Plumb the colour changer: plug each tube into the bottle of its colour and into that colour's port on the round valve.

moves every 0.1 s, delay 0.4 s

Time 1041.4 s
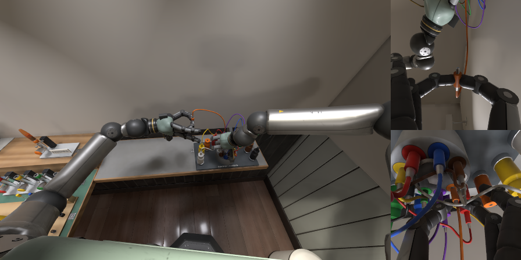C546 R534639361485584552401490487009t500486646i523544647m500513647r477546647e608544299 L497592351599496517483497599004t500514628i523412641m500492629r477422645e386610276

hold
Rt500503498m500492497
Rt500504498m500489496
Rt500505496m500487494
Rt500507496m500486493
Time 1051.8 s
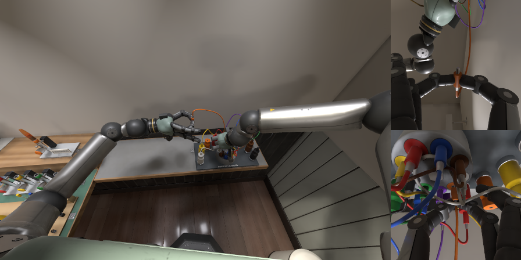C546 R533639361492584554401500485000t500490644i523540647m500508647r477533647e603542303 L497592352599496517483497599004t500514628i523412641m500492629r477422645e386610276

R505522496
R504521496
R504522497
R504520497
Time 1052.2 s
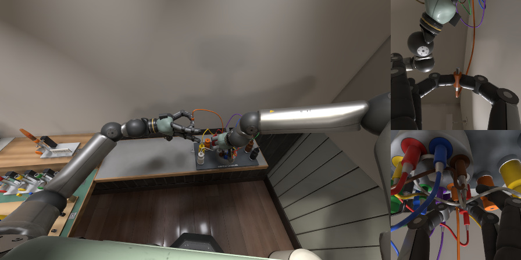C546 R534641363491583555401499485000t500491644i523540647m500508646r477533647e603544303 L497592352599496517483497599004t500514628i523412641m500492629r477422645e387610277

R503515497t500513494m500471484
R503510497m500479490
R502506498e496497502
R502503498e496496502
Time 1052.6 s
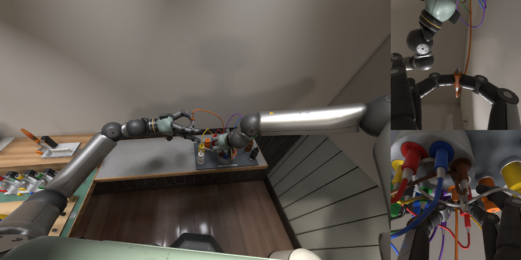C546 R534642363491583556401499485000t500490643i523540647m500508645r477533647e604545304 L497592352599496517483497599004t500514628i523412641m500492629r477422645e387610278

Re498502502
hold
hold
hold
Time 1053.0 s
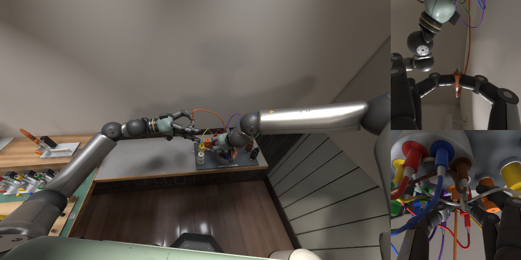C546 R534641362491584554401499485000t500490644i523540647m500508645r477533647e603544303 L497592352599496517483497599004t500514628i523412641m500492629r477422645e387610276

R501502498t500513494
R501501499
R501501499
R501500499
hold
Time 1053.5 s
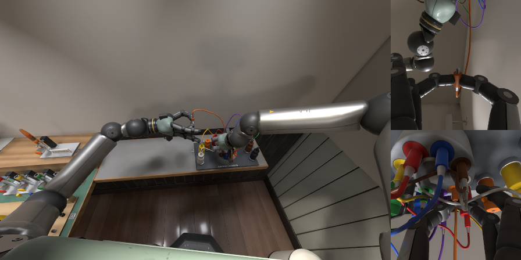C546 R534641362492584554401500485000t500489644i523540647m500508646r477533647e603543303 L497592352599496517483497599004t500514628i523412641m500492629r477422645e387610276

hold
Rt500490499i500501500m500505499r500508500
Rt500492498
Rt500493497m500505499r500507500
Rt500490499m500506499
Rt500487501m500507500
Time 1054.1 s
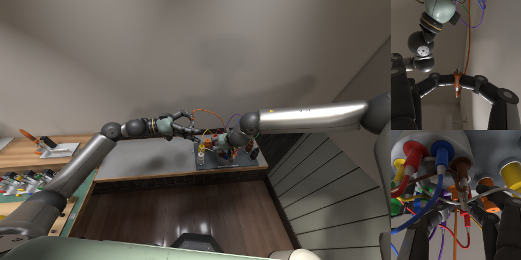C546 R534641362492584553401500485001t500489644i523540647m500508646r477533647e603543303 L497592352599496517483497599004t500514628i523412641m500492629r477422645e386610276

Rt500484503m500509501
Rt500485505m500508502
Rt500491505m500505501
Rt500496505
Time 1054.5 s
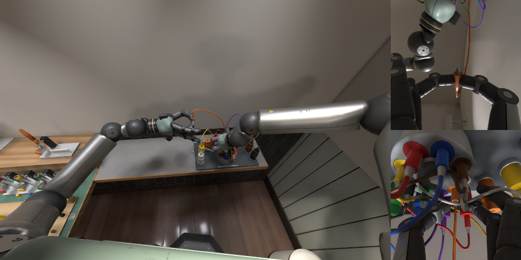C546 R534641362492584553401500485012t500483641i523541647m500513644r477540647e603543303 L497592351599496517483497599004t500514628i523412641m500492629r477422645e386610276

Rt500500504
Rt500501504
Rt500500502
Rt500498501
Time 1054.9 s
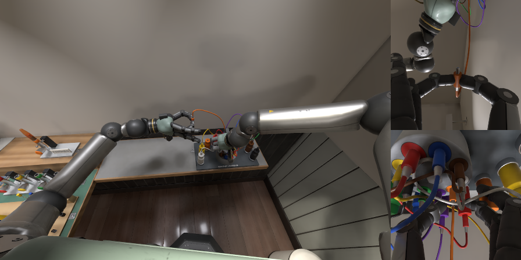C546 R533641361492584553401500485028t500476643i523541647m500522646r477540647e603543303 L497592352599496517483497599004t500514628i523412641m500492629r477422645e387610276

Rt500494499
Rt500496498r500499500
Rt500500499
Rt500503500
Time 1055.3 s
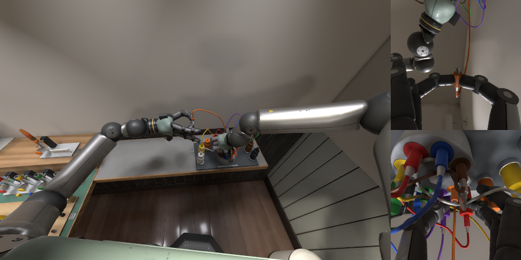C546 R534641362492584553401500485023t500482646i523541647m500522646r477540647e603543303 L497592352599496517483497599004t500514628i523412641m500492629r477422645e387610276

Rt500505502
Rt500506503
Rt500506502
Rt500501501
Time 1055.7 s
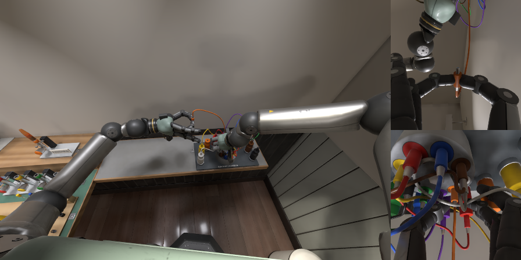C546 R534641362492584553401500485023t500481643i523541647m500522646r477540647e603543303 L497592352599496517483497599004t500514628i523412641m500492629r477422645e387610276

Rt500497500
Rt500493499
Rt500492497
Rt500493497
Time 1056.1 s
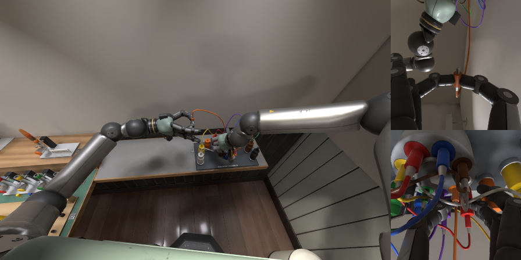C546 R534641362492584553401500485018t500487646i523541646m500522646r477540647e603543303 L497592352599496517483497599004t500514628i523412641m500492629r477422645e386610276

Rt500492498
Rt500494500
Rt500496503
R502496499499503500500t500499504
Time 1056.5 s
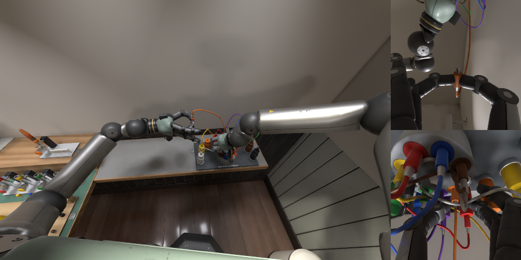C546 R534641362492584553401500485021t500484644i523541647m500522646r477540647e603543303 L497592351599496517483497599004t500514628i523412641m500492629r477422645e386610276

R502490498497506501500t500499504
R501488499497509502500
R501490499496512503500t500499502
R501493499496515504500t500499502
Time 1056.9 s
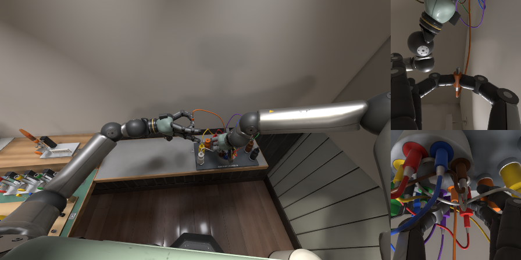C546 R534641361492584553401500486023t500481643i523541647m500522646r477540647e603543303 L497592352599496517483497599004t500514628i523412641m500492629r477422645e386610276

R501494499496517505500
R501496499495518505500m500500501
R502496500495517505500e492499504
R502497501496517506500e494500503
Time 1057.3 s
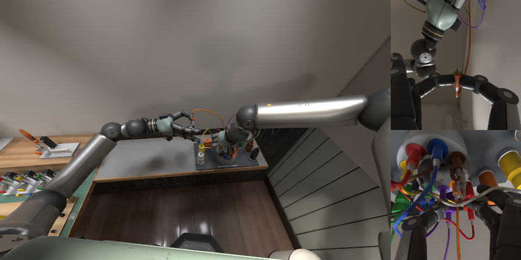C546 R534637361497587549400495501025t500480646i523541647m500522646r477540647e601541304 L497592351599496517483497599004t500514628i523412641m500492629r477422645e386610276

R503497501497518507500
R504499501498517506500
R506499501498515505500
R505500501498511504500
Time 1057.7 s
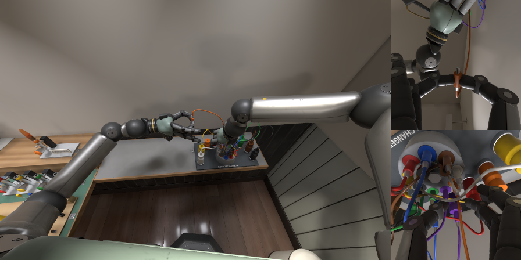C546 R535636361502590543405488528026t500479647i523541647m500523646r477540647e597541305 L497592351599496517483497599004t500514628i523412641m500492629r477422645e386610275

R506500501499508503500
R505500501500505502500
hold
hold
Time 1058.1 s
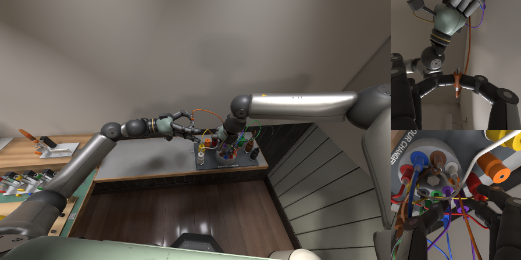C546 R537635362504592539415482550025t500479647i523541647m500523647r477540647e597542306 L497592351599496517483497599004t500514628i523412641m500492629r477422645e386610276

hold
R502501501499500498500
R505503503498499497500
R505505503497499497500
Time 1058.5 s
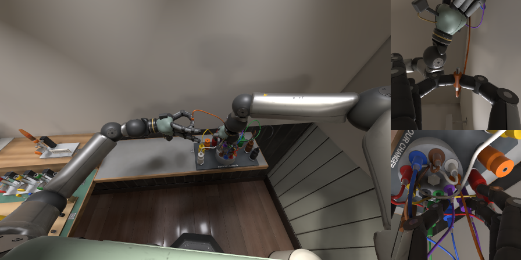C546 R538636363504592539419480555025t500479647i523541647m500523647r477540647e598543306 L497592351599496517483497599004t500514628i523412641m500492629r477422645e386610276

R504506503498500497500
R503507502498500497500
R502507500t500499501
R501505499499500499500e493499503
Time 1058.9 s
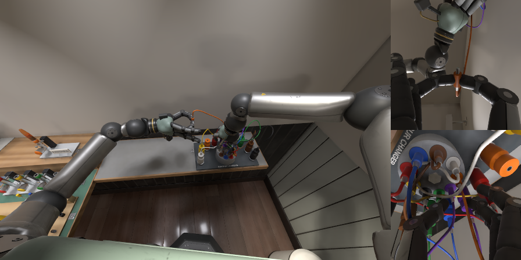C546 R539636363506593537418483555025t500479647i523541647m500523647r477540647e596543306 L497592351599496517483497599004t500514628i523412641m500492629r477422645e386610276

Re495498502
hold
hold
Rt500504498i500497500m500494501r500506500
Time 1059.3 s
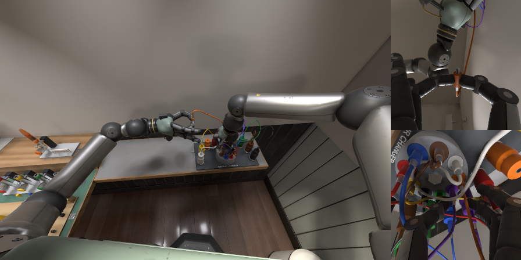C546 R540639365509593535417488555024t500481647i523541647m500523647r477540647e594544308 L497592351599496517483497599004t500514628i523412641m500492629r477422645e387610276

Rt500514496
Rt500519493i500497500m500493500
Rt500514495m500492499
Rt500511496m500491499
Rt500507498m500491499
